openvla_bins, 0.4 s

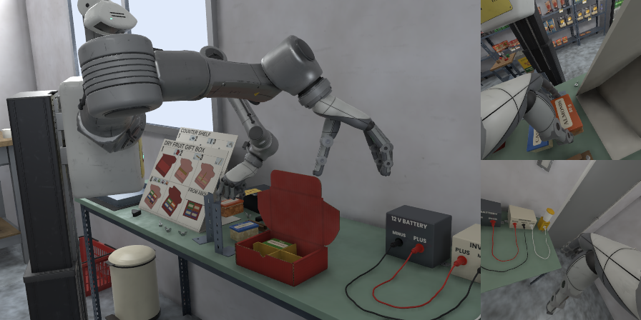R 209 15 963, 5 98 22, 99 -3 -10, 104, tips 9 -10 133, 25 112 135, 7 113 135, -11 113 131. L -37 139 1723, -14 89 42, 76 -18 63, 53, tips 11 -4 134, 17 -97 136, 7 -48 68, -11 -46 60. Base. Camera 613, -5 -98 -22

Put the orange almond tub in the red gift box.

128 128 128 128 128 128 255 128 128 128 128 128 128 128 128 128 128 128 128 129 57 114 128 128 128 92 128 128 128 128 128 128 128 128 128 128 128 128 128 128 128
